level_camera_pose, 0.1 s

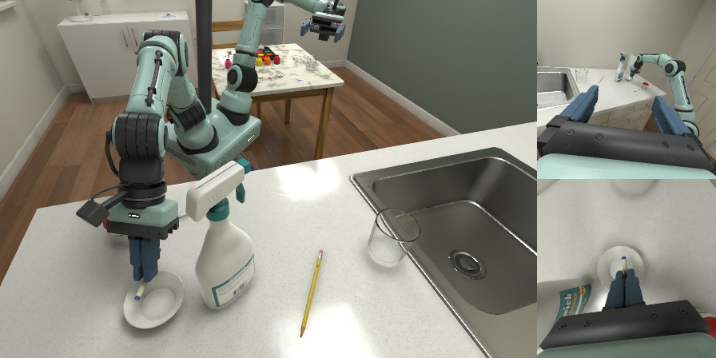R -202 415 238, -7 88 -47, -99 0 14, 7. L 158 205 904, -36 7 -93, -93 -8 35, 94. Camera 487, 1 66 75, 100 -1 0
R449604309493588453401500514007 L539551476464507407407492535094

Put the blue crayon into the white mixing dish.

R449606309494592461401500514000
